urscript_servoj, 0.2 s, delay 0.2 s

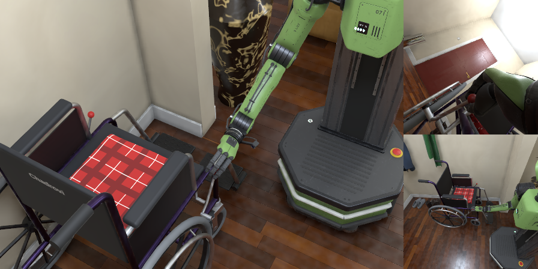R joints -8 18 69 32 -7, 511 -306 518, 84 -21 -51, 55 37 75, 6, tips 8 33 124, 22 54 124, 4 53 124, -12 51 122. Torso joints 482. Camera 1314 212 1887, -52 -36 -77, -50 86 -6
servoj([-0.1331, 0.3217, 1.2015, 0.5570, -0.1221])
rq_move(239)
set_thumb([0.008, 0.033, 0.124])
set_index([0.022, 0.054, 0.124])
set_middle([0.004, 0.053, 0.124])
set_ring([-0.012, 0.051, 0.122])
set_torso([0.482])

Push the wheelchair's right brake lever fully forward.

servoj([-0.1592, 0.3293, 1.2408, 0.5405, -0.1250])
rq_move(214)
set_thumb([0.009, 0.027, 0.123])
set_index([0.022, 0.060, 0.124])
set_middle([0.004, 0.058, 0.123])
set_ring([-0.012, 0.057, 0.122])
